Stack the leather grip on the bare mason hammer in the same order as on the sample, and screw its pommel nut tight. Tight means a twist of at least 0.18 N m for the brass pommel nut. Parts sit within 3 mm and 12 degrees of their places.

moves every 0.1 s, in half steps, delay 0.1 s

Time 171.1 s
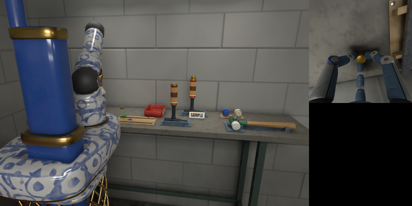C516 R407601575501600500444500583021t500483647i517510647m483509646e426483518

R504430487500494500500
R513412481500488500500
R529406472498482500500t500508496i489494494m510495495
R543414467498478500500t500509495i487493493m512494494
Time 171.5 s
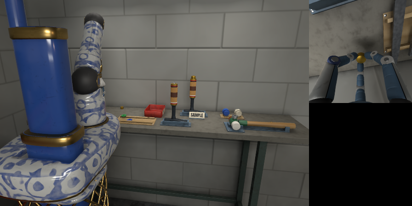C516 R410583571500600501437500578021t500483647i517510647m483509646e430473508

R560428462498476500500t500510496
R576440459498476500500
R586452457498476500500
R589460455498476498500
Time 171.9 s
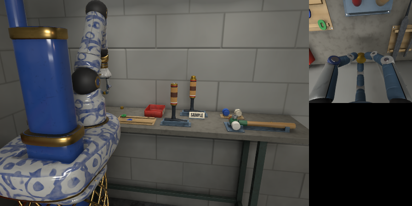C516 R426570562500600501424499565020t500483647i516510646m484509646e438463495

R589464455498476498500
R589464457500476498500
R591464456500476500500
R589464457498478500500
